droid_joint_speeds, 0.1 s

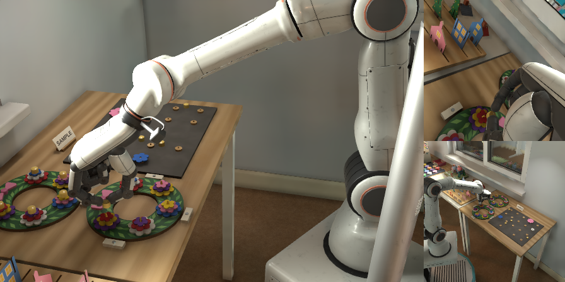R joints -38 1 117 16 33 -46, 449 392 56, 0 0 -100, 54 84 0, 2, tips 24 49 155, 27 79 158, 9 64 89, -15 61 79, -32 60 72. Torso joints 271. Base. Camera -297 754 683, 64 -57 -52, -67 -74 -2

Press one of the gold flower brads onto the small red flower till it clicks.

[-0.02, 0.02, 0.00, 0.00, -0.03, 0.03, 1.00, 0.000, 0.000, 0.000, 0.000, 0.000, 0.000, 0.000, 0.000, 0.000, 0.000, 0.000, 0.000, 0.000, 0.000, 0.000, 0.000, 0.000, 0.000, 0.00]
